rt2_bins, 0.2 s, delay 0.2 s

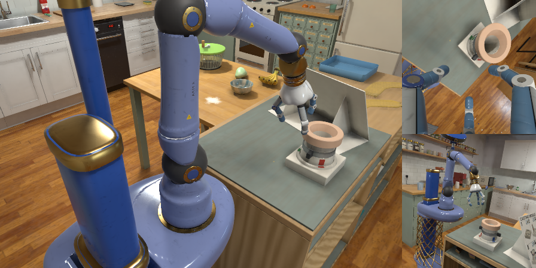R 449 -90 260, 33 -8 -94, 26 -95 17, 83, tips 0 -50 146, 43 25 146, -43 25 146. Base. Camera -309 -431 716, 59 60 -55, 71 -71 -1

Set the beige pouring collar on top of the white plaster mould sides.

0 127 128 128 128 128 128 105 128 128 128 128 128 128 128 128 128 128 128 128
